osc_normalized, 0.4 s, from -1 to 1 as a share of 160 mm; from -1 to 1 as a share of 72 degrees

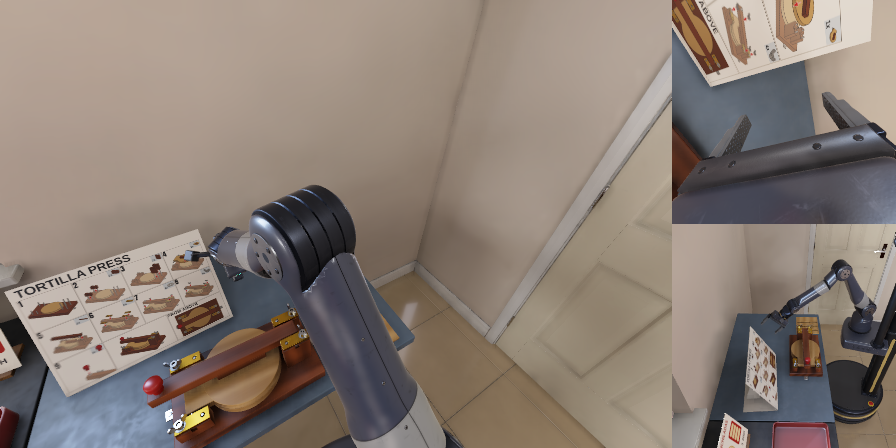R 633 298 1008, 63 22 -74, 70 24 67, 105. Base. Camera 25 133 1566, 76 -20 -61, -25 -97 0

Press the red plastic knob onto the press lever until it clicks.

[-0.075, -0.040, 0.091, 0.000, 0.000, 0.000, -0.91, 0.000, 0.000, 0.000]
